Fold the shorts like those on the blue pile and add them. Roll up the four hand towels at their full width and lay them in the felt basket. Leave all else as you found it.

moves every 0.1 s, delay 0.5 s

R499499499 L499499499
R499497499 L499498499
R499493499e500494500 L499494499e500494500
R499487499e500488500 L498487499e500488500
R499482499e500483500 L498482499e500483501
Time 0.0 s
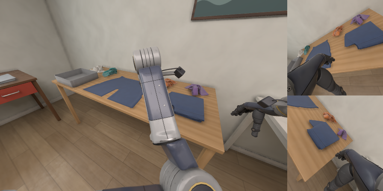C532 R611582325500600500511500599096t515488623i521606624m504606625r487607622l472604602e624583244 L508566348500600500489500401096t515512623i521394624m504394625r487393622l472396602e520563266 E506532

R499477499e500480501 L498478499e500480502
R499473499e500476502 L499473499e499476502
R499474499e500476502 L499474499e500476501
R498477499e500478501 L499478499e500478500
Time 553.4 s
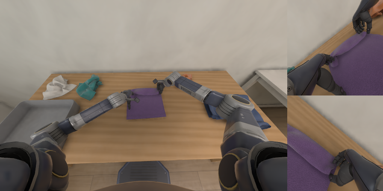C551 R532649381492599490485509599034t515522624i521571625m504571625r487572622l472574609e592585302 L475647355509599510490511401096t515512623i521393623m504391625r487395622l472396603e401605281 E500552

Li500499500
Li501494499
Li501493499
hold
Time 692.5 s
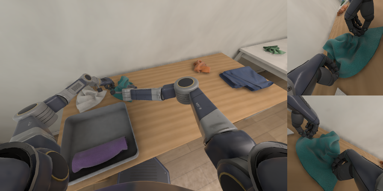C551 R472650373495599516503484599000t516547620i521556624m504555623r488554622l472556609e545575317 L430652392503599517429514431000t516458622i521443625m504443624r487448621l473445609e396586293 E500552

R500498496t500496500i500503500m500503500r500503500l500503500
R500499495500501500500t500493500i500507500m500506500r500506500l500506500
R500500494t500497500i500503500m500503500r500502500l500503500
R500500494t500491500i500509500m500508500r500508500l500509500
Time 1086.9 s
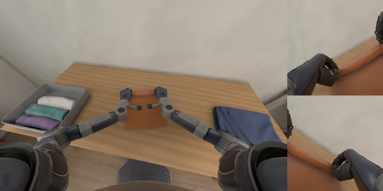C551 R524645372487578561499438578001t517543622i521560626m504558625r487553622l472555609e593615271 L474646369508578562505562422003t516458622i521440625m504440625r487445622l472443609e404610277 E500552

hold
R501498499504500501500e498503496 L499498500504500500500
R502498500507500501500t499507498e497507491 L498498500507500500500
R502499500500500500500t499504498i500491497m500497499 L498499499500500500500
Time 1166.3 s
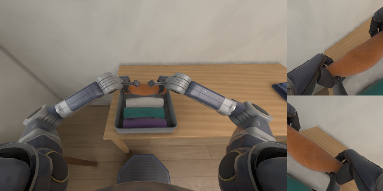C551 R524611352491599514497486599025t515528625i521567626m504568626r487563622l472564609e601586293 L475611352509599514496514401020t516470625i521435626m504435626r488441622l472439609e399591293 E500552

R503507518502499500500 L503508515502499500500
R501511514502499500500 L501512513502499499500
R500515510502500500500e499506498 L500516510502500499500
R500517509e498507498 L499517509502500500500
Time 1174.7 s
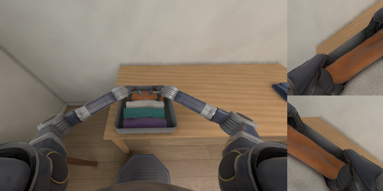C551 R525644365491599511494489599068t515506624i521588625m504588625r488589622l472591609e597598288 L477644364509599511497511401068t515494624i521412626m504412625r487411622l473411609e405602289 E500552

R500494498 L500494498
R500495499 L500495498
R500497499 L500497499499500500500l499497499
L500499499
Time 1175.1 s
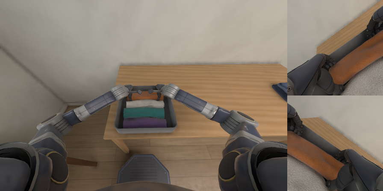C551 R525641365491599510494490599072t515504624i521590625m504590625r488591622l473589609e598596289 L477641364509599510497511401072t515497624i521410626m504410625r487409622l473408608e405602289 E500552

hold
hold
hold
R500491498t500497500i500503500m500502500r500502500l499505498 L500491498t500504500i500496500m500496500r500496500l500497499
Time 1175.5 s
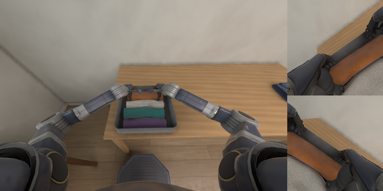C551 R525639365491599510494490599075t515502624i521591625m504592625r487593622l473590609e598596289 L477639364509599511497511401075t515498624i521408626m504408625r487408622l473409608e404601290 E500552

R500482497t500495500i500505500m500505500r500505500l500507497 L499482497t500505500i500495500m500495500r500495500l500496498
R501478497e504489506 L499478497m500496500e497490507
R501478496l499505498e504488506 L499478497501500500500t500504500i500496500m500496500r500496500l500496498e496489507
R504477495501500500500t500493500i500504501m500507500r500507500l499506497e505489502 L497477495t500507499i500495500m500493500r500493500l499493497
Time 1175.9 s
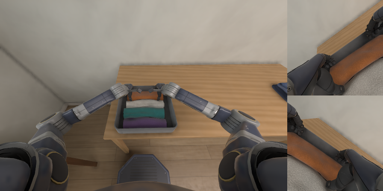C551 R525639365491599510494490599075t515502624i521592625m504592625r487593622l473590609e598596289 L477639364509599510497510401076t515498624i521408626m504408625r487408622l472407608e404601290 E500552

R507475494502500500500l499507497 L493475494502500500500i500495500
R508474493502500500500i500504500l499507497 L492474492503500500500i500497500l499494497
R509475492502500500500t500497499i500504499m500503500r500503500l499507497 L490475492t500503500i500497499m500497500r500497499l500496498
R517478490502500500500t500497499i500505498m500504500r500504500l500505497 L483479489502500500500t500503500i500496499m500497500r500496499l500496498
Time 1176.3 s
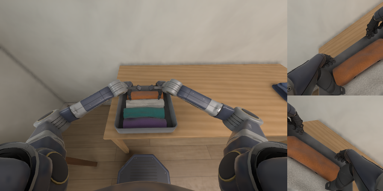C551 R526632364491599510494490599084t515497624i521596625m504597625r487597622l473594607e599593291 L476632363509599510497510401085t515503624i521403626m504403625r487403622l473405607e404598292 E500552

R526483487501500500500r500503500l500503498e520493481 L475483486m500497500e481495483
R529484486502500500500e521493476 L472484484501500500500e479495479
R529484485e520494474 L471484484501500500500e480496477
R529485485501500500500e518495473 L471485484501500500500e481497475
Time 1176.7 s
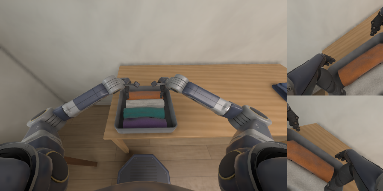C551 R528621361490599512494487599096t515491624i521601626m504603625r487603622l472600604e602589290 L474621361509599513497514401096t515509624i521398625m504397625r487397622l472398604e401594292 E500552

R529486485501500500500l500499501e517495471 L471486484501500500500e483497473
R528489484501500500500e515497470 L472489483501500500500e485499471
R527493483501501500500l500501500e512500468 L474493482501499500500e487501470
R526495483l500501500e510501467 L475495482501499500500e488502469
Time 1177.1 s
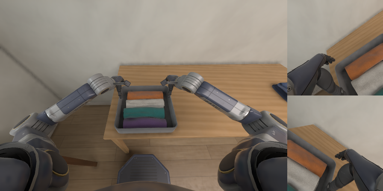C551 R539613356490598516494484599096t515488623i521601626m504606625r487607622l472604602e610586282 L463613355509598515497516401096t515512623i521396625m504394625r487393621l472396602e393592285 E500552

R526496483501500500500e508500466 L475496482501500500500
R525496483e507500466 L475496482501500500500
R525495482501500500500e505500465 L475496481501500500500
R526495482e503499464 L475496481501500500500
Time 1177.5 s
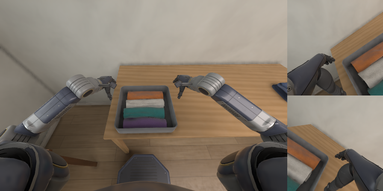C551 R552608350491598517495482598096t515488623i521601626m504606625r487607622l472604603e617584269 L450608348509598517498518402096t515512623i521396625m504394625r487393621l472396602e385591272 E500552

R524496484501500500500e501499467 L477496483501500500500
R514497490 L486497489
R505499496
hold
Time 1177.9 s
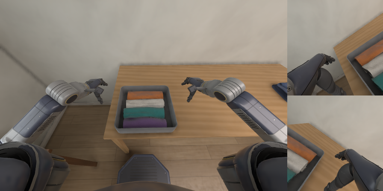C551 R563606343490598519495481598096t515488623i521601626m504606625r487607622l472604602e621584254 L439606341509598520498520402096t515512623i521396625m504394625r487393621l472396602e381592257 E500552

hold
hold
hold
L499499498
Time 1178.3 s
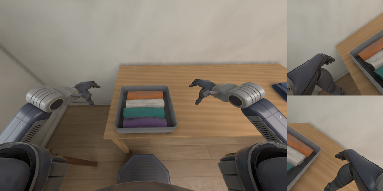C551 R571605338490597521495479598096t515488623i521601626m504606625r487607622l472605602e622584241 L431605336510597521498521402096t515512623i521396625m504394625r487393621l472396602e380593244 E500552

hold
R500500499
hold
hold
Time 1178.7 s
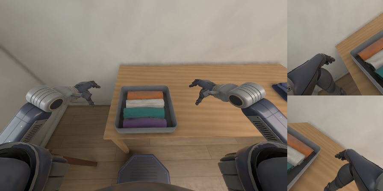C551 R571605338490597520495479598096t515488623i521601626m504606625r487607622l472605602e622584240 L431605335509597520498521402096t515512623i521396625m504394625r487393621l472396602e380593244 E500552

hold
hold
hold
hold
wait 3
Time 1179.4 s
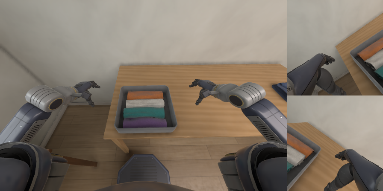C551 R571605337490597520495479598096t515488623i521601626m504606625r487607622l472605602e622584240 L431605335509597520498521402096t515512623i521396625m504394625r487393621l472396602e380593244 E500552

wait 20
E498499
E483493
E455483
E421472
E392462
R501499499 E375456
E374456
E390461
E420472
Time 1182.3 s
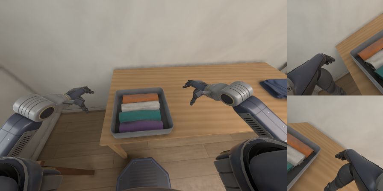C549 R560606344488597519484479597096t515488623i521601626m504606625r487607622l472605602e620585253 L420606327507597521509521403096t515512623i521396625m504394625r487393621l472396602e379594230 E494549

hold
hold
hold
hold
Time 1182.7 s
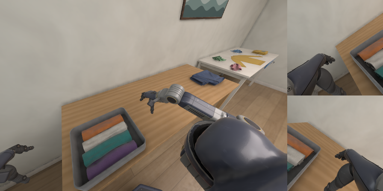C538 R496609357480597511438479576096t515488623i521601626m504606625r487607622l472605602e593589308 L384609273496597522556521420096t515512623i521396625m504394625r487393621l472396602e396597168 E464539

hold
hold
hold
hold
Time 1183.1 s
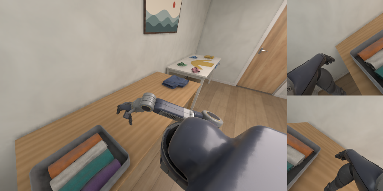C534 R469611353479597506424479561096t515488623i521601626m504606625r487607622l472605602e575590326 L377611247491597521572521434096t515512623i521396625m504394625r487393621l472396602e411599148 E452535

hold
hold
hold
hold
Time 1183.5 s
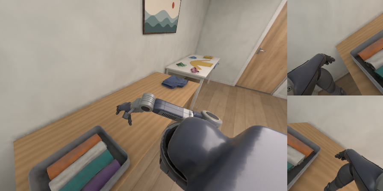C534 R469611353479597506423479561096t515488623i521601626m504606625r487607622l472605602e575590326 L377611247491597521572521434096t515512623i521396625m504394625r487393621l472396602e412599147 E451534

hold
hold
hold
hold
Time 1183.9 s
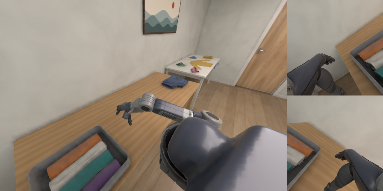C534 R469611353479597506423479561096t515488623i521601626m504606625r487607622l472605602e575590326 L377611247491597521572521434096t515512623i521396625m504394625r487393621l472396602e412599147 E451534

done
